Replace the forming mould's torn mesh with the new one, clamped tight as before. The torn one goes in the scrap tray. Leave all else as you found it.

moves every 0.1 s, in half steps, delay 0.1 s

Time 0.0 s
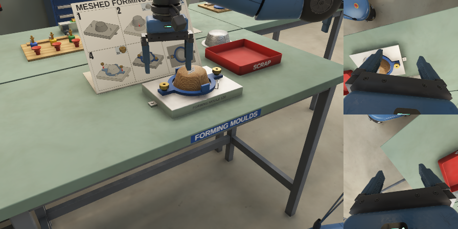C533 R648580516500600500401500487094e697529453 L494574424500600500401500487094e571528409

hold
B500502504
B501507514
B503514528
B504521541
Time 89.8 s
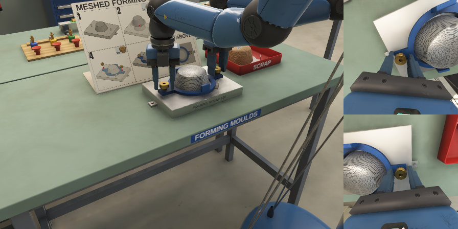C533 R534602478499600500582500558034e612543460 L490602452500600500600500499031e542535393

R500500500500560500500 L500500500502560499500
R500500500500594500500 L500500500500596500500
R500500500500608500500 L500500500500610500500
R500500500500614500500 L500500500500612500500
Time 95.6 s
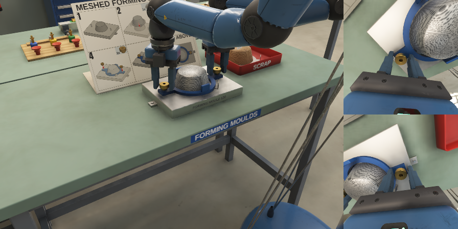C533 R533602478500600500585500553039e612543460 L490602452500600500600500493039e542536392

R500500500500478500500 L500500500500478500500
hold
hold
R500500500500504500461 L500498500500504500461
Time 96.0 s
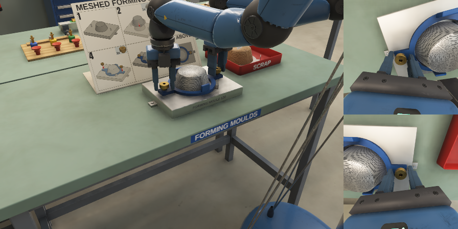C533 R533602478500600500573500568039e612543460 L490602452500600500599500512039e542536392

R502500499500506500500 L500498500500506500500
R502500499500512500500 L500500500500512500500
R500500500500526500500 L502500499500526500500
R500500500500560500500 L502500499500562500500
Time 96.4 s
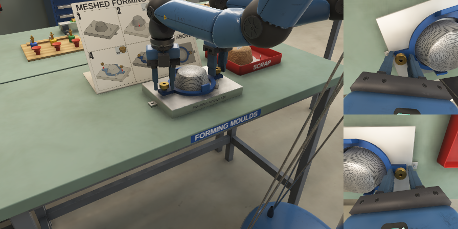C533 R534602478500600500579500562035e612543460 L490602452500600500600500504039e542536392

R500500500500596500500 L500500500500596500500
R500500500500612500500 L500500500500610500500
R500500500500614500500 L500498500500614500500
R500500500500614500500 L500500500500614500500
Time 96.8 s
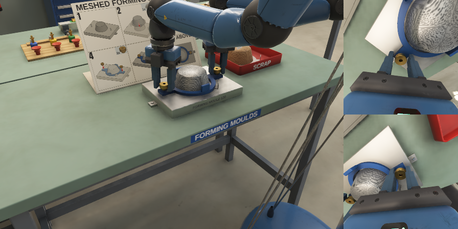C533 R533602478500600500600500505028e612543460 L490602452500600500584500445032e542536392

R500500500500616500500 L500500500500614500500
R500500500500616500500 L500500500500614500500
R500500500500614500500 L500500500500616500500
R500500500500614500500 L500500500500616500500
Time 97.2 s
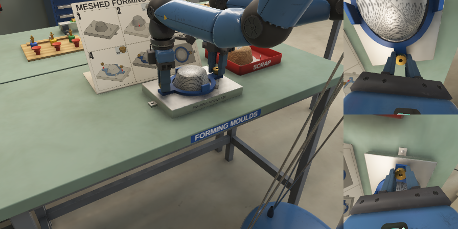C533 R534602478500600500558500419028e612543460 L490602452500600500500500400028e542536392

R500500500500616500500 L500500500500614500500
R500500500500614500500 L500500500500614500500
R500500500500614500500 L500500500500614500500
R500500500500614500500 L500500500500614500500
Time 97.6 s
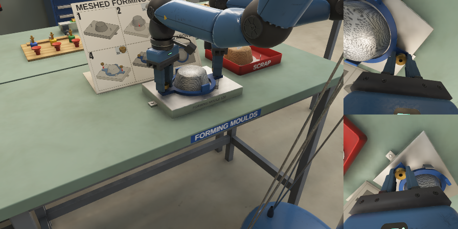C533 R534602478500600500485500401028e612543460 L490602452500600500430500429028e542536393

R500500500500614500500 L500500500500614500500
R500500500500616500500 L500500500500616500500
R500500500500616500500 L500500500500616500500
R500500500500614500500 L500500500500614500500
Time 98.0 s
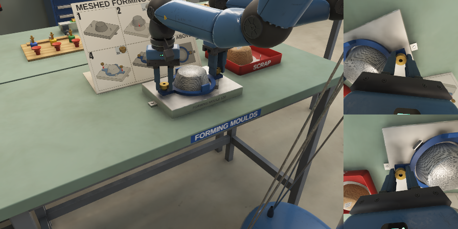C533 R534602478500600500409500459028e611543460 L490602452500600500402500520028e542536393

R500500500501614502500 L500500500500614500500
R500500500501614502500 L500500500500614500500
R500500500500614500500 L500500500500616500500
R500500500500614500500 L500500500500616500500
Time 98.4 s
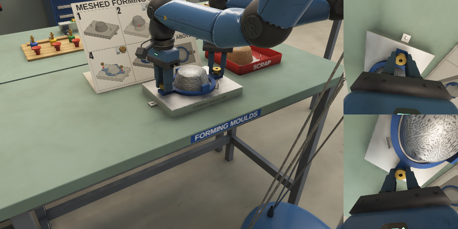C533 R534602478500600500411500545028e611543460 L490602452500600500454500589028e542536392

R500500500501616502500 L500500500500614500500
R500500500501616502500 L500500500500614500500
R500500500500606500500 L500500500500606500500
R500500500500564500500 L500500500500564500500
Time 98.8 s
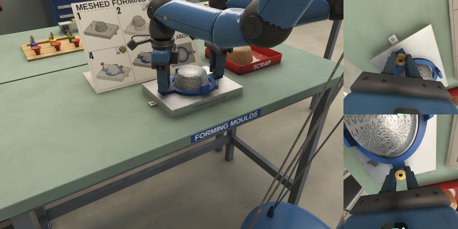C533 R534603478500600500468500595028e612543460 L490603452500600500529500596028e542536392

R500500500500522500500 L500498500500522500500
L500498500500504500500
hold
R500500500500500500511 L500498500500500500511
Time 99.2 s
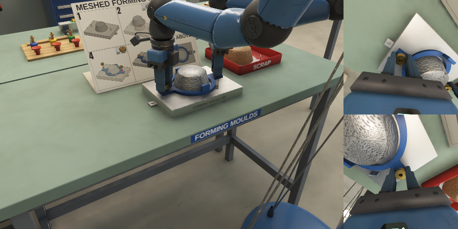C533 R534603478500600500496500600028e612543460 L490603452500600500555500583028e542536392

R500498500500498500500 L500498500500498500500
R500498500500494500500 L500498500500494500500
R500498500500488500500 L500498500500488500500
R500500500500476500500 L502500499500476500500
R500500500500444500500 L502500499500444500500
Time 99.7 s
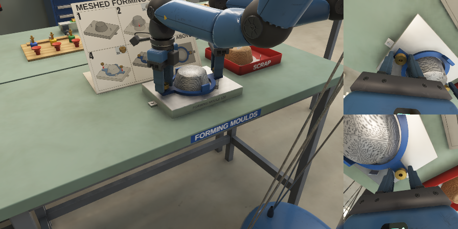C533 R533602478500600500489500599039e611542460 L490602452500600500549500587039e542536392

R500500500500414500500 L500500500500414500500
R500498500500400500500 L500500500500400500500
R502500499500398500500 L500500500500398500500
R502500499500398500500 L500500500500398500500
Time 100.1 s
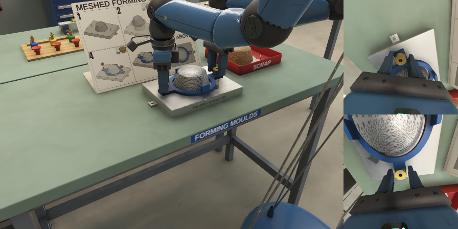C533 R533602478500600500438500578039e611542460 L490602452500600500495500600039e542536392

R500500500500398500500 L500498500500398500500
R500498500500396500500 L500498500500396500500
R500498500500396500500 L500500500500396500500
R500500500500398500500 L500500500500398500500
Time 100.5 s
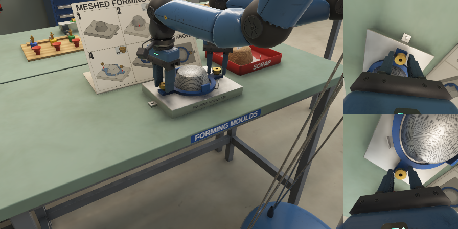C533 R533602478500600500400500500039e612543460 L490602452500600500419500559039e542536393

R500500500500398500500 L502500499500398500500
R500500500500396500500 L502500499500398500500
R502500499500398500500 L499500498500398500500
R502500499500398500500 L499498498502396499500
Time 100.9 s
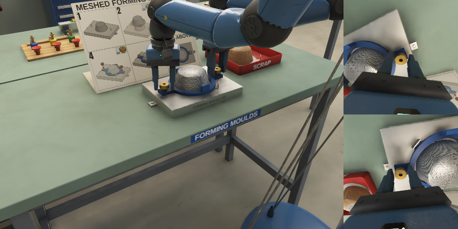C533 R533602478500600500423500436039e612543460 L490603452500600500400500494039e542536393

R500500500500404500500 L500498500502404499500
R500498500500440500500 L500500500500442500500
L500500500500480500500
R500500500
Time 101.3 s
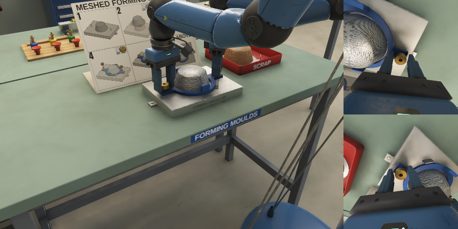C533 R534602478500600500479500402039e612543460 L490602452500600500425500434039e542536392

hold
R499500498500500500461 L500500500500502500461
R499500498500502500500 L500500500500504500500
R500500500500506500500 L501498502500506500500
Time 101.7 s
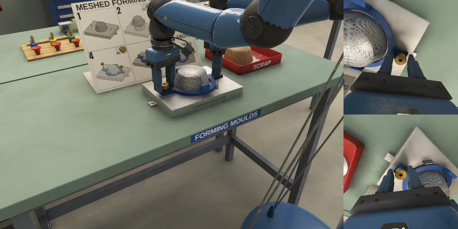C533 R533603478500600500478500402039e612543460 L490603452500600500425500433039e542536392

R500498500500512500500 L501498502500512500500
R500498500500524500500 L500500500500524500500
R500498500500556500500 L502500499500554500500
R500498500500586500500 L500500500500586500500
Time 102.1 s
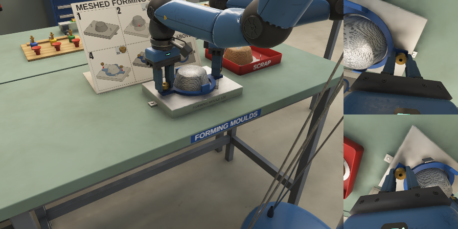C533 R533603478500600500468500405029e612543460 L490602452500600500419500442029e542536392

R500498500500600500500 L500500500500600500500
R500498500500604500500 L500500500500604500500
R500498500500602500500 L499500498500604500500
R500498500500602500500 L499500498500602500500
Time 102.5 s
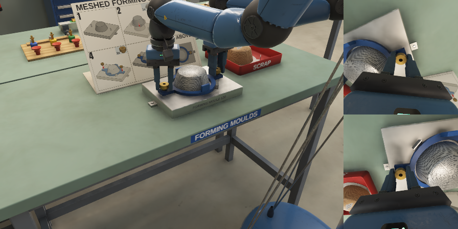C533 R533603478500600500409500459029e612543460 L490602452500600500402500520029e542536392

R500498500500604500500 L499500498500602500500
R500498500500604500500 L499500498500604500500
R500498500500602500500 L500500500500604500500
R500498500500602500500 L498500501500602500500
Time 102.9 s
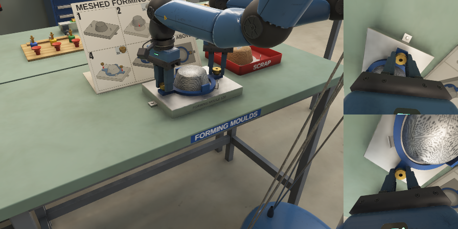C533 R534603478500600500407500537029e612543460 L490602452500600500446500584029e542536392

R500498500500604500500 L498500501501602502500
R500498500500604500500 L498500501501604502500
R500498500500602500500 L498500501500602500500
R500498500500594500500 L498500501500594500500
